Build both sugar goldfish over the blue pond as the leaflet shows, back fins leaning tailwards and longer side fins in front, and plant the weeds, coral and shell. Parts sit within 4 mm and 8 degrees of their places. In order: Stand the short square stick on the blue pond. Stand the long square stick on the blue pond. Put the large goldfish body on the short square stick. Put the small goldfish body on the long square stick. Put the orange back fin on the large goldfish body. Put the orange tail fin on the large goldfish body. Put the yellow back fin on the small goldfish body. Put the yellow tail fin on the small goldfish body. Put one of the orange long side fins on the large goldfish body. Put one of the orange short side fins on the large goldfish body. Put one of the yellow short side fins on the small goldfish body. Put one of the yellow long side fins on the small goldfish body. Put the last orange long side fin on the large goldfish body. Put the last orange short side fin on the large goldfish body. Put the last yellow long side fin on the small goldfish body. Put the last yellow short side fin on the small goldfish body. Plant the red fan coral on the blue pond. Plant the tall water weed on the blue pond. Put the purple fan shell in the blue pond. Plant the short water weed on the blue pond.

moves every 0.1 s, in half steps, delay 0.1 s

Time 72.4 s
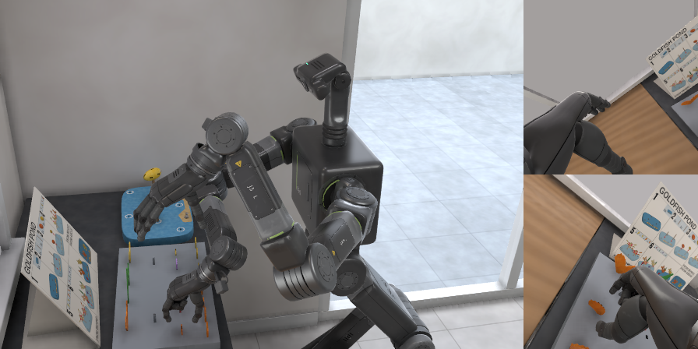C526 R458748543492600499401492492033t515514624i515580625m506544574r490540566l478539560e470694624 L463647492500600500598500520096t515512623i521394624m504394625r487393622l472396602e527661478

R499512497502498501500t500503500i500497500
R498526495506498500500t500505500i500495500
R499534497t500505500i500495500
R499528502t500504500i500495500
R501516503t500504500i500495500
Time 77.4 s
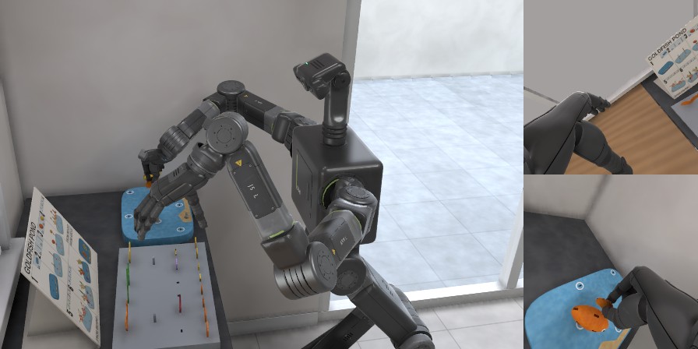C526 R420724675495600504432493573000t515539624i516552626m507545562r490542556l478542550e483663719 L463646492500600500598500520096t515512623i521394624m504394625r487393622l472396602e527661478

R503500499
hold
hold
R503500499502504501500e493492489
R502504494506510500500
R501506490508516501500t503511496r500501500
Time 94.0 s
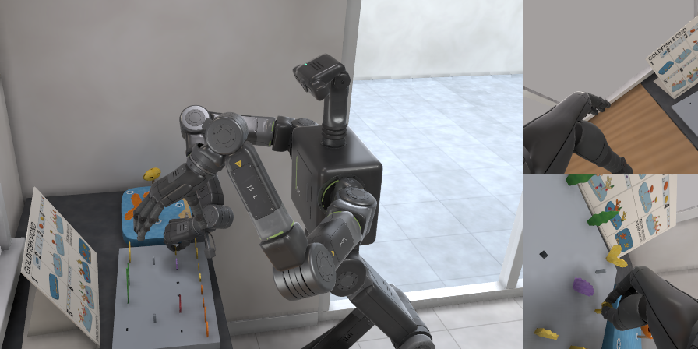C526 R444749627483584552402489487000t515538624i517552626m507543569r490540561l479540555e458664666 L463647492500600500598500520096t515512623i521394624m504394625r487393622l472396602e527662478

R481426548500518500500
R476418564498524499500t502510497m500500497r500501497l500500498
R471412577497528501500
R469414582497530501500m500500497r500501498l500501498
R465420587500532500500
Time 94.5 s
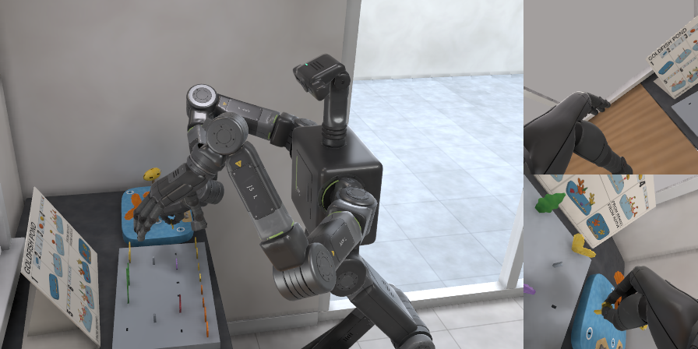C526 R438731642493585553401488506000t515538624i517551626m507543565r490541558l479540552e464651682 L463646492500600500598500520096t515512623i521394624m504394625r487393622l472396602e527662478

R463430593500534500500t502511496m500501498r500501498l500501499
R461442601500534500500
R459456606497532501500
R457470612498532499500
R456482614499530502500
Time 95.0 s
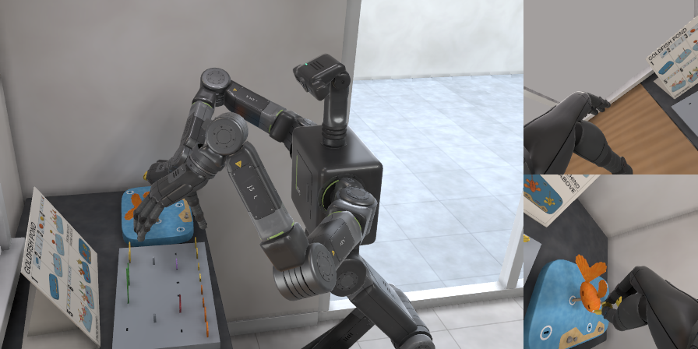C526 R429718665508586551406489532000t515538624i517551626m507544563r490542556l478541551e473646700 L463647492500600500598500520096t515512623i521394624m504394625r487393622l472396602e527662478

R456488616500530500500
R457492616499530502500
R456486616499532502500
R456482614499530502500
R457476612499530502500e515522529
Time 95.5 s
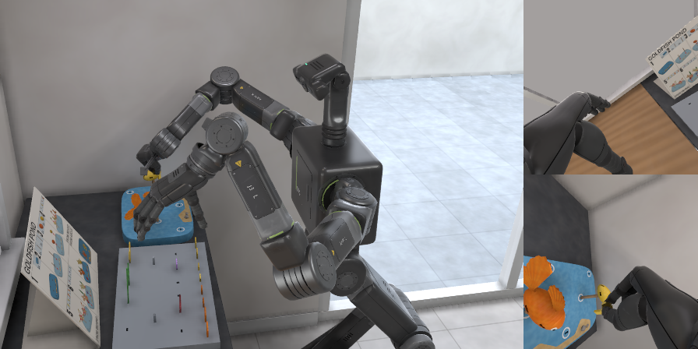C526 R418716692520586547417489555000t515538624i517551626m507544563r490542556l478541551e479649711 L463646492500600500598500520096t515512623i521394624m504394625r487393622l472396602e527662478

R459476611499530502500e512526525
R465486600499526502500e506520515
R471500583500522500500
R483516549500512500500
R493526519
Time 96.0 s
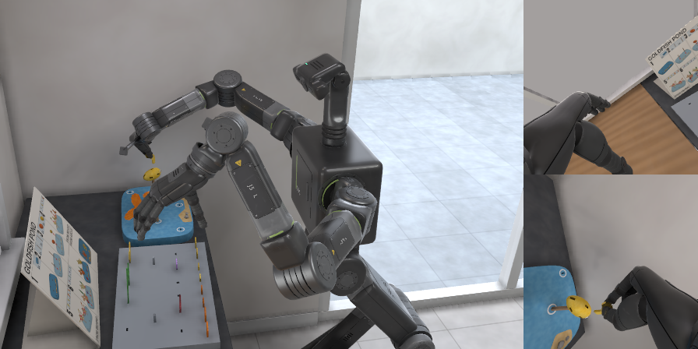C526 R410714713529586541430490571000t515538624i517551626m507544563r490542556l478541551e480653714 L463646492500600500598500520096t515512623i521394624m504394625r487393622l472396602e527662478

R500520500
R503508499
hold
hold
R501500498502500501500
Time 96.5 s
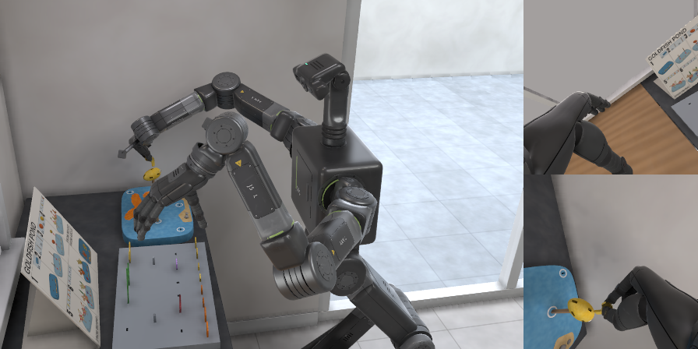C526 R410717714529586541430490571000t515538624i517551626m507544563r490542556l478541551e480654714 L463646492500600500598500520096t515512623i521394624m504394625r487393622l472396602e527661478

R497502497504500501500
R496506494506500500500t503511497m500501500r499501500
R496506494508500501500
R498508495508500501500
R499506497504500499500
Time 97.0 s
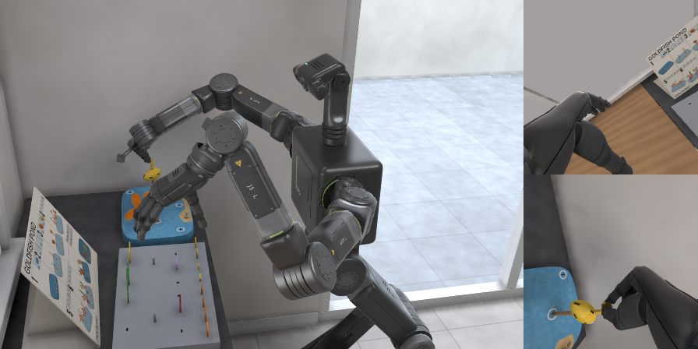C526 R409719713529584546430486570000t515538624i517551626m507545563r490543556l478541551e477655712 L463646492500600500598500520096t515512623i521394624m504394625r487393622l472396602e527662478

R502506501e496516501
R502506501e502518507
R504510501
R502512501
R502512501
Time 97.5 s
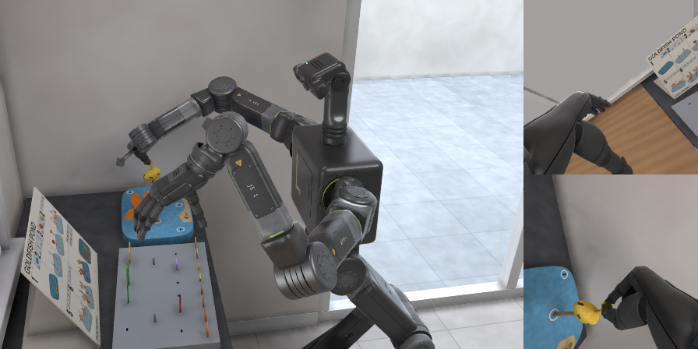C526 R409721713529584546430486570000t515538624i517551626m507545563r490543556l478541551e477658712 L463646492500600500598500520096t515512623i521394624m504394625r487393622l472396602e527661478

R502510501
R502508501
hold
hold
hold
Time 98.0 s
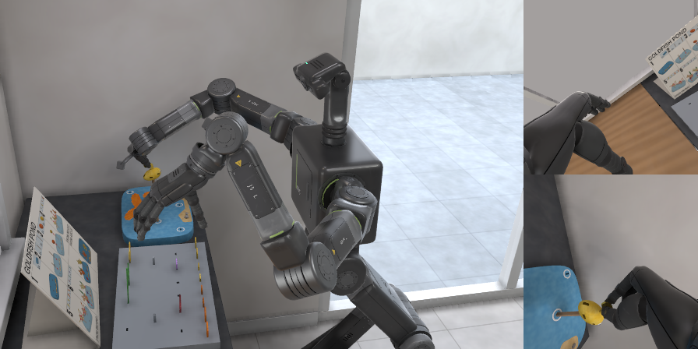C526 R409723713529584546430486570000t515538624i517551626m507545563r490543556l478541551e477659712 L463646492500600500598500520096t515512623i521394624m504394625r487393622l472396602e527661478

R502500501t502506498i501494498
Rt500501500i500499500
R502502501t500499500i500501500
Rt500498500i500501500
Rt501498500i500502500
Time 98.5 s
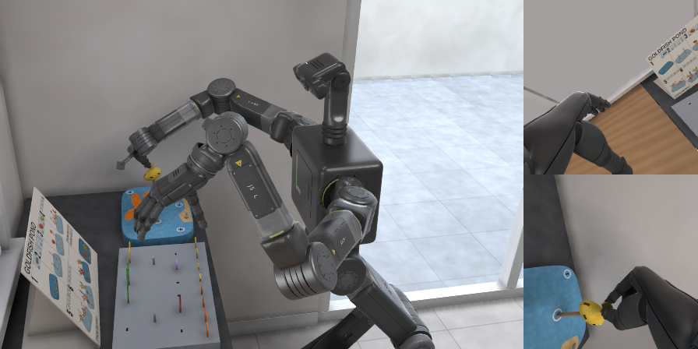C526 R409724713529584546430486570000t515536624i516553626m507545563r490543556l478541551e477659712 L463646492500600500598500520096t515512623i521394624m504394625r487393622l472396602e527661478

R503496499t501497500i500503500
R499480497t500493500i498510500m500500502r500498502l500499502
R498466489499498502500i499510500m500498507r500499504l500499503
R497458461495490502500t500497500m500499504r501497505
R500464428489482502500m500499506r500499506l501499505
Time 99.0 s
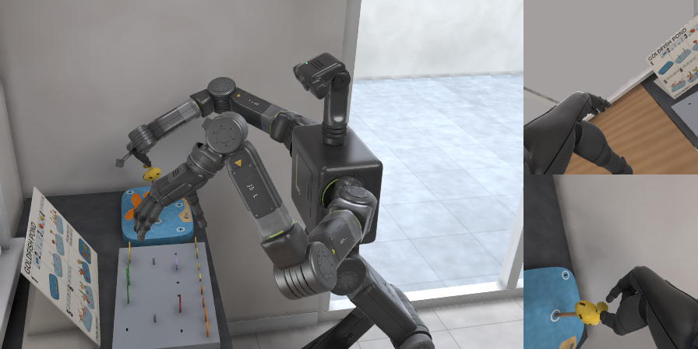C526 R408719710528585546429486569009t515529624i516563626m507544568r490541560l478540554e477657712 L463646492500600500598500520096t515512623i521394624m504394625r487393622l472396602e527661478

R503472401484474503500m499500505
R505480389482470504500m499500505r500501503l501499504
R507486384479468505500r500500502l500500502
R505488381479468505500
R505492383479468505500
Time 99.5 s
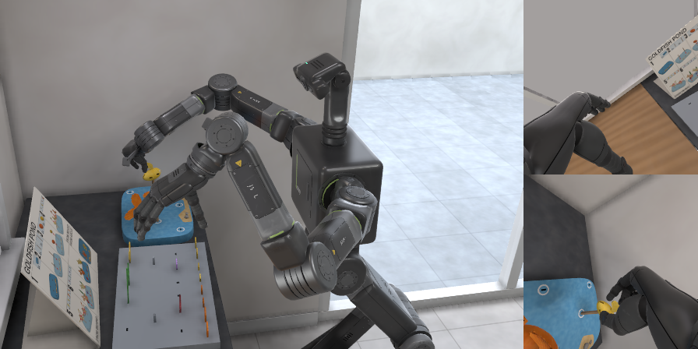C526 R408715687516591539416492553010t515530624i516564626m506544574r490540565l479539559e476654710 L463646492500600500598500520096t515512623i521394624m504394625r487393622l472396602e527661478

R505494381479466505500
R507500384477466505500
R506508386477466505500
R505522389477466505500e483504475
R504534391477466505500
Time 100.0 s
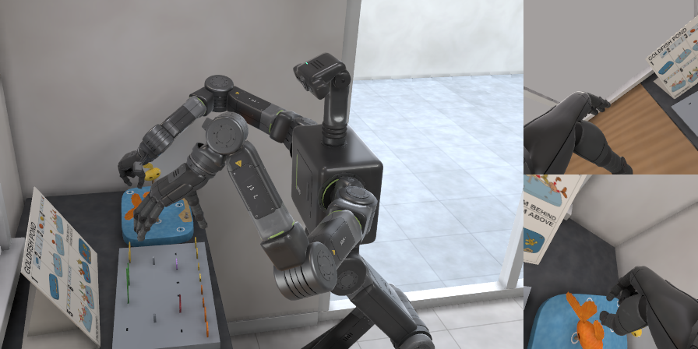C526 R409717655502597523404495527010t515530624i516564626m506544574r490540566l478539559e472654704 L463646492500600500598500520096t515512623i521394624m504394625r487393622l472396602e527661478

R505546396479466505500
R503556399479466505500
R504566408479466505500
R504572417479468505500
R504572434482474504500
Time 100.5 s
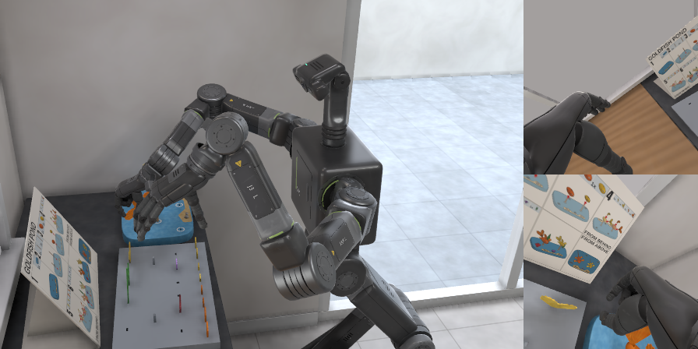C526 R409729633495600508400494502010t515530624i516564626m506544574r490540566l478539559e468660699 L463646492500600500598500520096t515512623i521394624m504394625r487393622l472396602e527662478

R503572448486480504500
R502562471490488503500
R501548490
R500526500
R501510503
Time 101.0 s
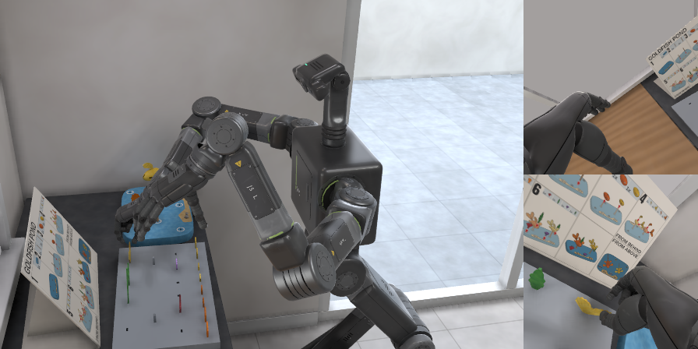C526 R409744623492600499401492491010t515530624i516564626m506544574r490540566l478539559e465670696 L463646492500600500598500520096t515512623i521394624m504394625r487393622l472396602e527662478

hold
hold
R502514505499500502500t500503500i500496500
R504528508500500506500t500505500i500494500
R504536508t500505500i500493500
R503530503t500505500i501493500
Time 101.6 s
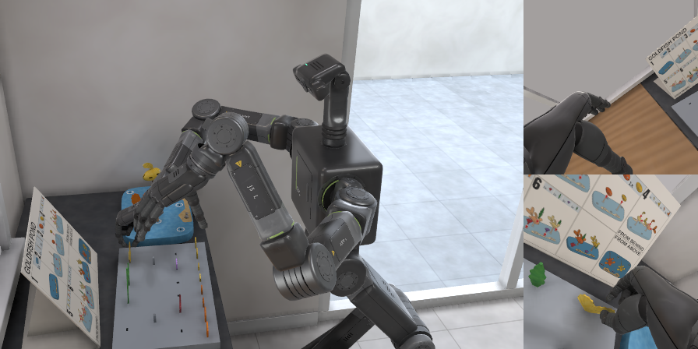C526 R409748624490599499401490491004t515533624i516560626m506544574r490540566l478539559e466673696 L463647492500600500598500520096t515512623i521394624m504394625r487393622l472396602e527662478

Rt500505500i501493500
R502506501t500505500i501494499
Rt500505500
Rt500502499i501496499
R501496503t500506497i501491497m500500499r500500499l501500499
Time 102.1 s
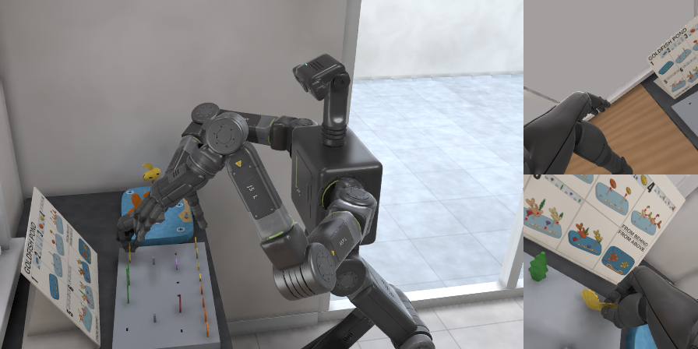C526 R409751624489599499401489491000t515538625i517553626m506544574r490540566l478539559e465675695 L463646492500600500598500520096t515512623i521394624m504394625r487393622l472396602e527662478

R501490503t501510496i502487495m501500497r500500497l501500497
R501476503t501512496i502487495
R501460503500502500500i502489496m500500497r500500497l501500497
R500442511505506498500m500500497r500500497
R498426523512512496500m500500497l500500498e501450498
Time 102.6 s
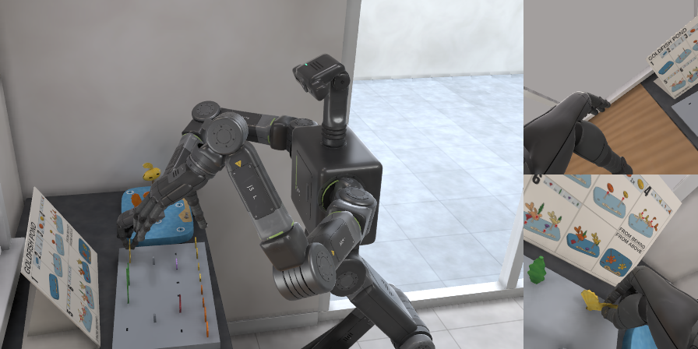C526 R409747624489599499401489492000t515538624i517552626m506544570r490540562l479539556e466671696 L463646492500600500598500520096t515512623i521394624m504394625r487393622l472396602e527662478

R496408537520518492500m500500497r500500497l500500498e501434492
R492396548527524490500
R487388557532530488500m500500497r500501497l500501498
R487390561536532487500
R485394569536532487500t502511496m500500497l500501498
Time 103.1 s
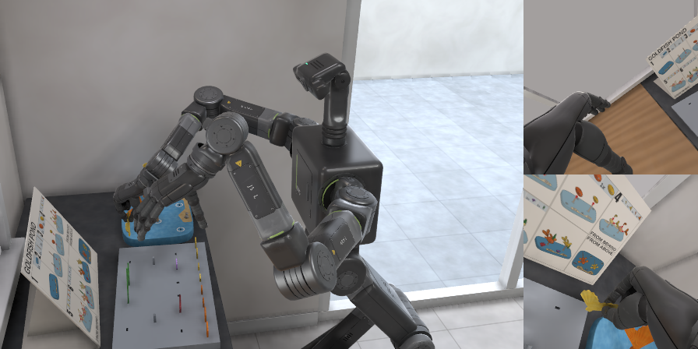C526 R407724635498598519400496509000t515538624i517552626m506544566r490540558l479540553e466656693 L463646492500600500598500520096t515512623i521394624m504394625r487393622l472396602e527661478

R484402577538532488500
R480420593538534488500m500501498r500501499l500501499
R480440605539534486500
R476468619536534487500
R474492622536532487500r499502499
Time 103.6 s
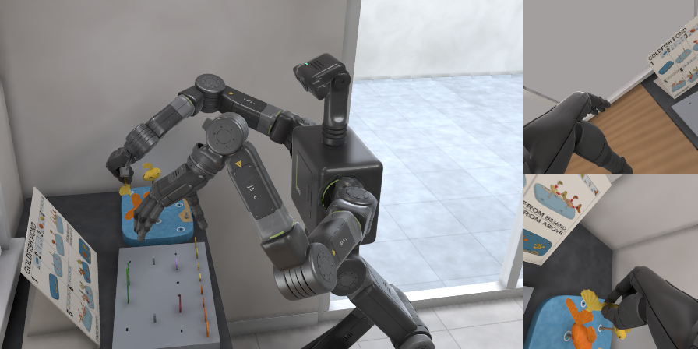C526 R404705656517587546406500534000t515539624i517552626m506545563r490541557l478541551e466647688 L463647492500600500598500520096t515512623i521394624m504394625r487393622l472396602e527661478

R476516625536532489500
R476530623536532489500
R478544619536530489500
R480554612534528488500
R486558601530524492500
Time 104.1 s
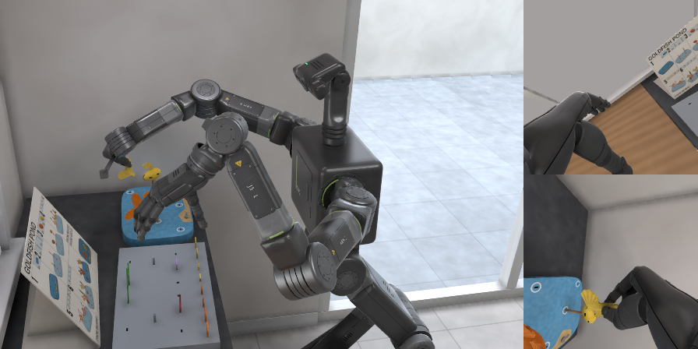C526 R399709683537571560417497556000t515539624i517552626m506545563r490543556l478542551e464653685 L463646492500600500598500520096t515512623i521394624m504394625r487393622l472396602e527661478

R495556587523520493500
R508544562514512496500
R518532540
R518516521
hold
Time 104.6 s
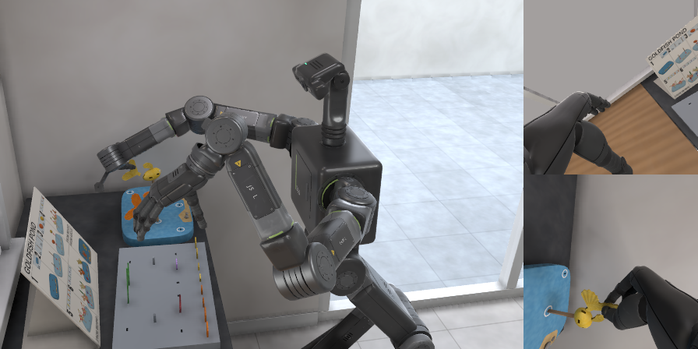C526 R399720702550558564425491566000t515539624i517552626m506545563r490543556l478542551e461664684 L463646492500600500598500520096t515512623i521394624m504394625r487393622l472396602e527661478

hold
hold
hold
hold
R501500503502500501500
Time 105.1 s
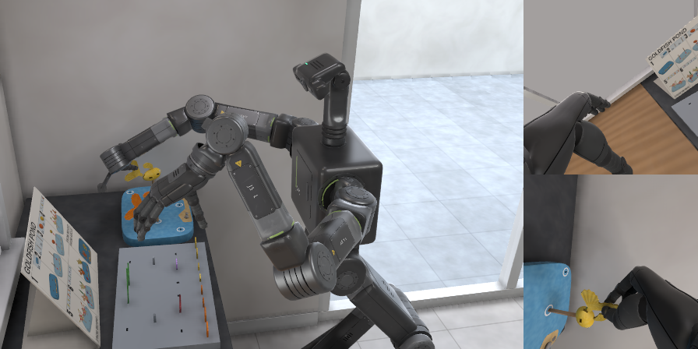C526 R399721702550558564425491566000t515539624i517552626m506545563r490543556l478542551e462664684 L463646492500600500598500520096t515512623i521394624m504394625r487393622l472396602e527661478

R502502505503504503500
R504504508505506504500
R506504508
R507506509
R510506508
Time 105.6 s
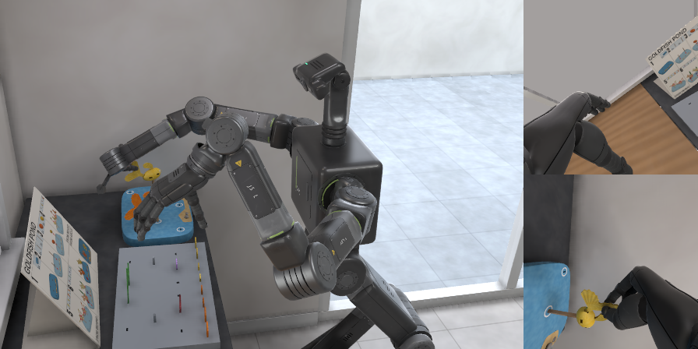C526 R400722703550558564427488567000t515539624i517552626m506545563r490543556l478542551e461665684 L463646492500600500598500520096t515512623i521394624m504394625r487393622l472396602e527661478

R510506508
R510506508
R509506510
R509506510
R508504507
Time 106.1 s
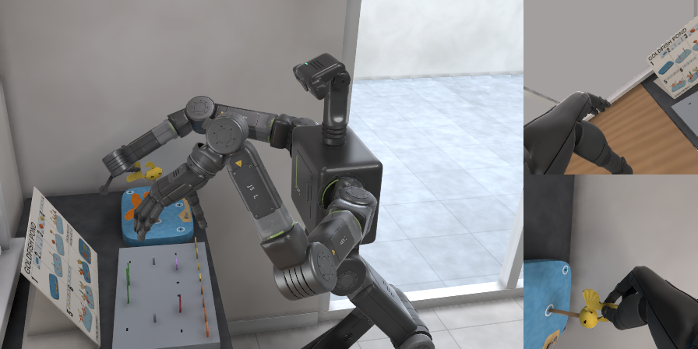C526 R402724705550558565427488567000t515539624i517552626m506545563r490543556l478542551e462665686 L463646492500600500598500520096t515512623i521394624m504394625r487393622l472396602e527661478

hold
hold
hold
R494484494501500498500
R488472487
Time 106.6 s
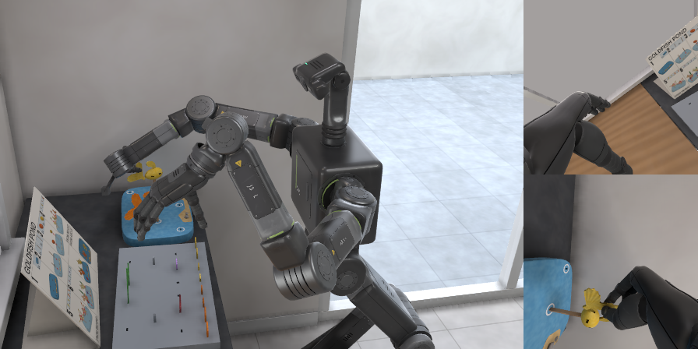C526 R402724705550558564427488567000t516539624i517552626m506545563r490543556l478542551e462665686 L463646492500600500598500520096t515512623i521394624m504394625r487393622l472396602e527661478

R493466491504500495500
R507470505506500494500
R511480510
hold
R503498503501500498500
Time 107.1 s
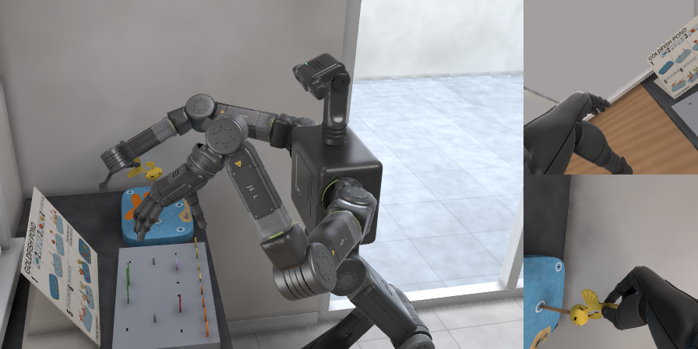C526 R402718705552554566427488567000t515539624i517552626m506545563r490543556l478542551e462663685 L463647492500600500598500520096t515512623i521394624m504394625r487393622l472396602e527661478

hold
hold
hold
R499498497494498504500
R496496494490498511500
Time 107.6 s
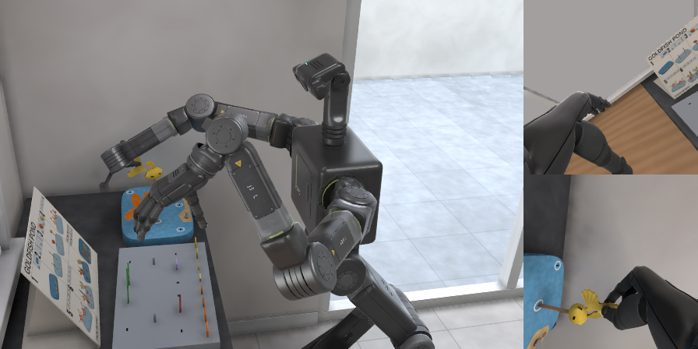C526 R402718705553553566427489567000t515539624i517552626m506545563r490543556l478542551e462663684 L463647492500600500598500520096t515512623i521394624m504394625r487393622l472396602e527661478

R498498495487500514500
R501502498487500512500
R503504503
hold
R502500501
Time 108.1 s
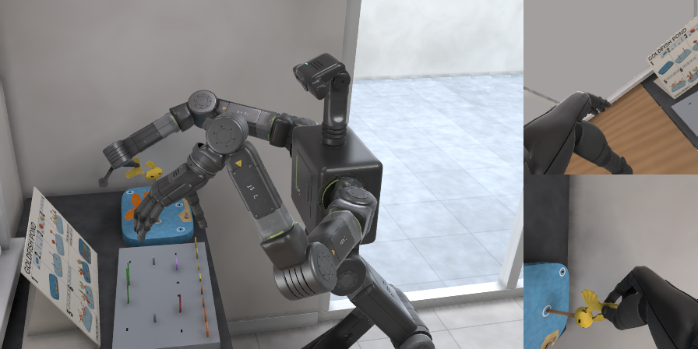C526 R401719704547563562427489567000t515539624i517552626m506545563r490543556l478542551e463661688 L463646492500600500598500520096t515512623i521394624m504394625r487393622l472396602e527661478

hold
hold
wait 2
R504500506499502502500
R507500509
R509504510
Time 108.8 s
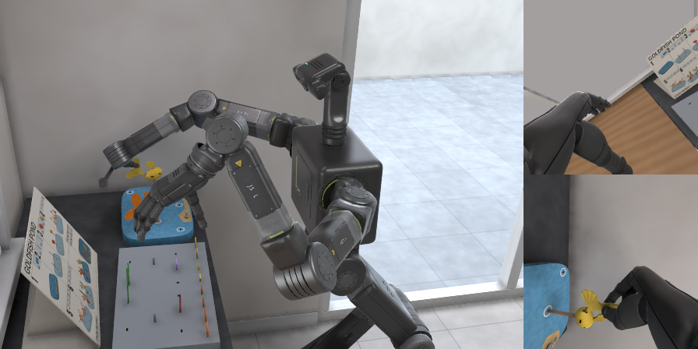C526 R401719704547563562427488568000t515539624i517552626m506545563r490543556l478542551e463661688 L463646492500600500598500520096t515512623i521394624m504394625r487393622l472396602e527661478

R509504510
R510506508
R510506508
R508508507t503511496
R507508509
